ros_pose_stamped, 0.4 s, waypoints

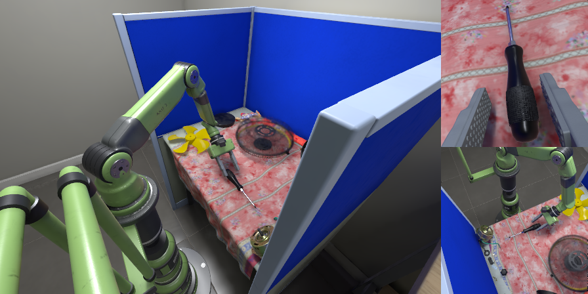R 385 7 45, -1 -77 -64, -100 2 0, 52. Camera 47 -410 646, 42 63 -65, 83 -56 0
pose: {position: {x: 0.3849, y: 0.0070, z: 0.0446}, orientation: {x: 0.636, y: -0.645, z: 0.296, w: 0.302}}
gripper: {position: 0.0518}

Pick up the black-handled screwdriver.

pose: {position: {x: 0.3849, y: -0.0027, z: 0.0130}, orientation: {x: 0.629, y: -0.652, z: 0.293, w: 0.306}}
